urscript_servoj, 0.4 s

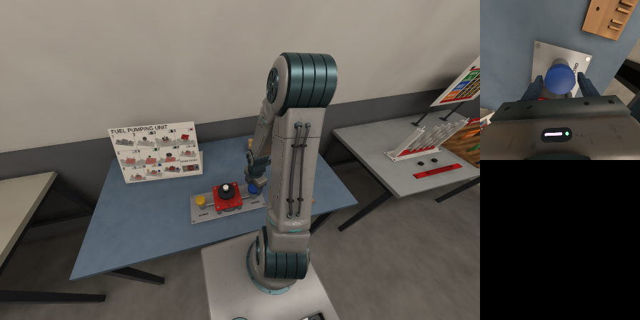R joints 19 24 9 140 -13 17 76, 376 -60 85, 0 0 -100, -96 -28 0, 69. Torso joints 600. Base. Camera -2 127 759, 63 -19 -75, -29 -96 0
servoj([0.3257, 0.4141, 0.1562, 2.4460, -0.2286, 0.2905, 1.3273])
rq_move(95)
set_torso([0.600])
set_base([0.000, 0.000, 0.0000])

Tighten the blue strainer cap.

servoj([0.5141, 0.4344, 0.3640, 2.4464, -0.4941, 0.3217, 0.6909])
set_base([0.000, 0.000, 0.0002])
